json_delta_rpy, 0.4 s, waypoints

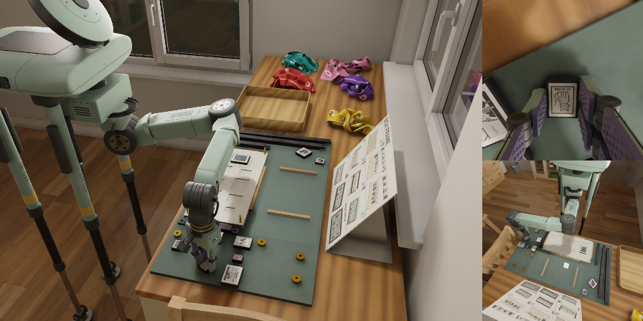R 614 -311 36, 0 0 -100, -91 42 0, 30. Base. Camera 909 -988 922, -22 78 -59, 97 26 -2

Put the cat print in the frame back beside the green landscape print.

{"arm": {"position": {"x": 0.0, "y": 0.0, "z": 5.0}, "rotation": {"roll": 0.0, "pitch": -0.1, "yaw": 0.0}, "grip": 0.19}}
